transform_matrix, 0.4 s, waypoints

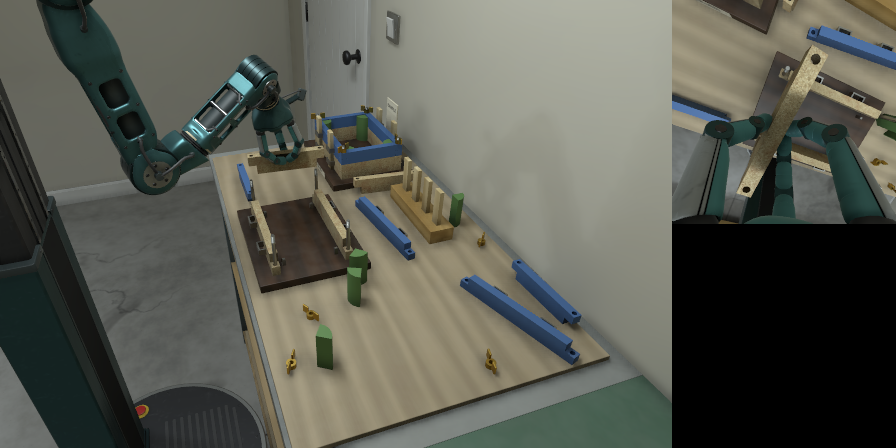R 423 160 185, 23 3 -97, -11 -99 -5, 12, tips 0 -24 152, 8 4 148, -9 5 148. Base. Camera 216 -878 709, 25 79 -56, 95 -31 -2
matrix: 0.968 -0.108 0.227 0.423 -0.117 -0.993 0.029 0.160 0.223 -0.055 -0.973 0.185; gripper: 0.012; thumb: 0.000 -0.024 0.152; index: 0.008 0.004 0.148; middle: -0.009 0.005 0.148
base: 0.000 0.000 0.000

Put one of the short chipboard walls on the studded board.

matrix: 0.973 -0.028 0.230 0.417 -0.039 -0.998 0.043 0.172 0.229 -0.051 -0.972 0.150; gripper: 0.000; thumb: 0.000 0.012 0.129; index: 0.005 -0.014 0.141; middle: -0.004 -0.014 0.140
